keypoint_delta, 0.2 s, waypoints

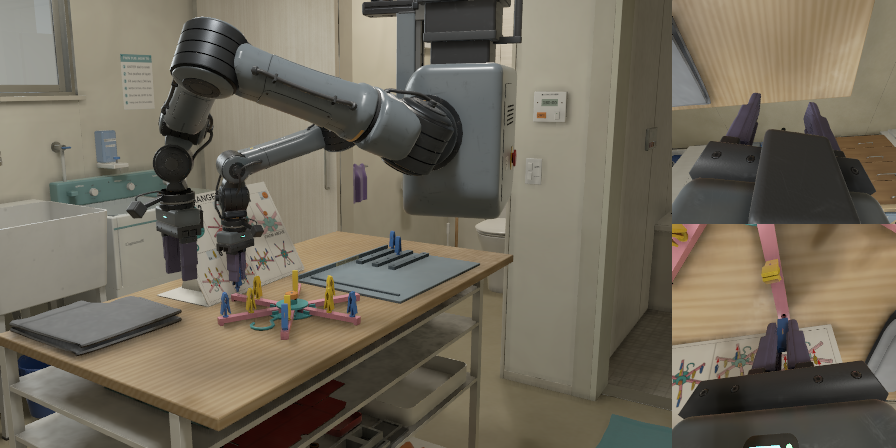R -264 471 1682, 0 100 0, -52 0 -85, 14. L -302 335 1242, 1 100 0, 62 0 -78, 59. Base. Camera 542, 0 20 98, 100 1 0

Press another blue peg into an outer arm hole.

R502509500492499487507499510 L500500500 B500500500
